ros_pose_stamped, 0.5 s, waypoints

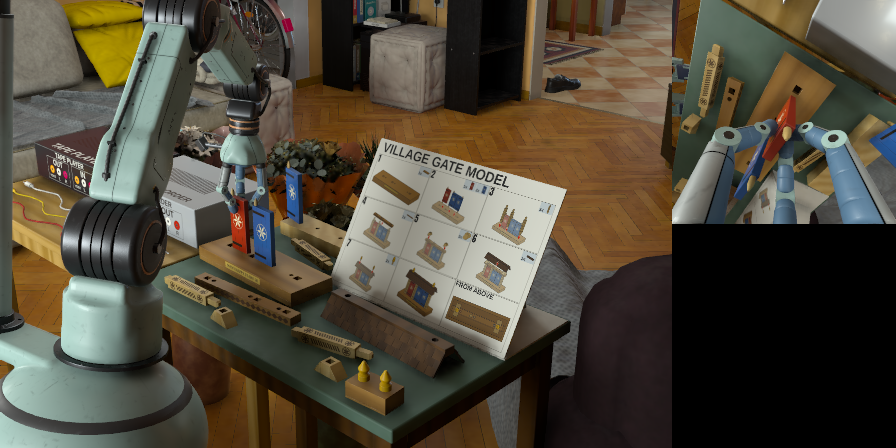R 459 189 128, -11 2 -99, 97 -22 -11, 8, tips 0 -16 147, 7 7 144, -7 7 144. Base. Camera -877 -978 812, 76 53 -38, 57 -82 -1
pose: {position: {x: 0.4590, y: 0.1893, z: 0.1278}, orientation: {x: -0.781, y: -0.622, z: 0.037, w: 0.043}}
gripper: {position: 0.0078}
thumb: {thumb_x: 0.0000, thumb_y: -0.0162, thumb_z: 0.1467}
index: {index_x: 0.0069, index_y: 0.0070, index_z: 0.1439}
middle: {middle_x: -0.0070, middle_y: 0.0068, middle_z: 0.1439}
base: {forward: 0.0000, left: 0.0000, turn_left: 0.000}

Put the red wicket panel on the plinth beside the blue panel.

pose: {position: {x: 0.4590, y: 0.1894, z: 0.1277}, orientation: {x: -0.781, y: -0.622, z: 0.037, w: 0.043}}
gripper: {position: 0.0272}
thumb: {thumb_x: 0.0000, thumb_y: -0.0230, thumb_z: 0.1464}
index: {index_x: 0.0179, index_y: 0.0114, index_z: 0.1458}
middle: {middle_x: -0.0178, middle_y: 0.0109, middle_z: 0.1459}
base: {forward: -0.0001, left: 0.0000, turn_left: 0.000}
